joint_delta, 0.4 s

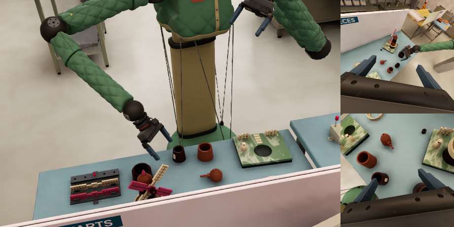R joints 87 71 -118 106 -89 26 -18, 729 -415 136, 39 43 -81, 74 -67 0, 110. L joints 56 21 -31 124 -113 88 19, 682 -37 597, 35 -74 -57, -85 -50 13, 110. Torso joints 840. Base. Camera 1935 -626 1269, -77 16 -61, 27 96 -8

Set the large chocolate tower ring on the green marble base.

R458538545416702545220500 L500500501499501500499500 B500500500
